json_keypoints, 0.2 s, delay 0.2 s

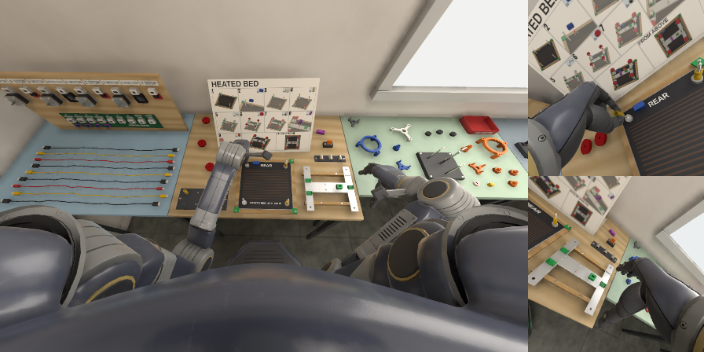R 323 -342 151, 0 0 -100, 100 0 0, 96, tips 15 -12 123, 21 106 124, 4 106 125, -13 107 122, -28 104 102. L 487 74 68, 2 0 -100, -100 2 -2, 0, tips 15 -37 125, 16 -59 126, 7 -45 64, -10 -42 58, -22 -41 52. Base. Head 0 63. Camera 96 -1 684, 45 0 -89, 0 -100 0
{"right": {"points": [323.2, -341.6, 270.9, 264.8, -341.6, 151.1, 380.8, -341.5, 150.8], "thumb": [14.9, -12.0, 123.1], "index": [21.1, 105.6, 124.2], "middle": [3.9, 106.3, 125.3], "ring": [-12.5, 106.7, 121.6], "little": [-28.1, 104.4, 102.2]}, "left": {"points": [484.0, 73.9, 188.0, 476.9, 73.9, 67.8, 496.8, 73.5, 68.3], "thumb": [15.2, -37.3, 124.6], "index": [15.6, -59.1, 125.6], "middle": [6.7, -45.0, 64.3], "ring": [-9.8, -41.7, 57.6], "little": [-21.9, -41.4, 52.1]}, "base": [0.0, 0.0, 0.000], "head": [-0.001, 1.098]}

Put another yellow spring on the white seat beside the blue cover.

{"right": {"points": [323.0, -341.5, 271.0, 264.7, -341.6, 151.2, 380.7, -341.5, 150.8]}, "left": {"points": [483.8, 74.0, 161.1, 476.8, 73.9, 40.9, 496.8, 73.5, 41.4], "thumb": [15.9, -44.0, 122.2], "index": [16.7, -52.4, 123.5], "middle": [6.7, -45.0, 64.1], "ring": [-9.9, -41.5, 57.7], "little": [-21.5, -41.0, 52.4]}, "head": [0.000, 1.096]}
